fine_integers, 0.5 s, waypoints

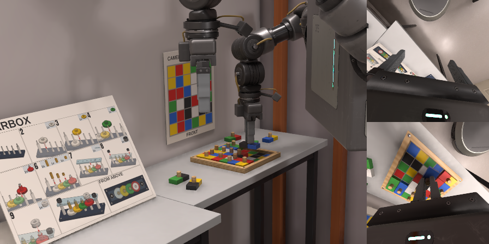R 221 -561 76, 0 -1 -100, -20 98 -1, 12. L 382 64 330, 0 0 -100, 0 100 0, 110. Base. Camera 414 1119 539, 1 -97 -23, -100 0 -3
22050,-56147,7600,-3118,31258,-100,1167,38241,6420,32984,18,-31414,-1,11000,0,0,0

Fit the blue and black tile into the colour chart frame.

22489,-54190,5240,-1450,31339,-4,0,38229,6385,32988,17,-31416,4,11000,3,-6,3
